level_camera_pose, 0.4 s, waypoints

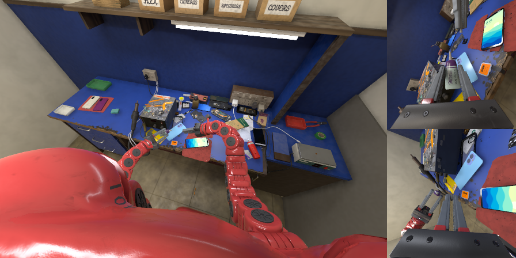R -52 656 463, -78 56 29, 56 82 -8, 6. L -179 667 461, 50 34 80, 36 76 -55, 32. Camera 803, 0 81 59, 100 0 0
R487664366422556529556582492006 L455667365550534580536576445032

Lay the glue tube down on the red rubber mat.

R497674372459567562589545509000 L463669368538554575553554434030
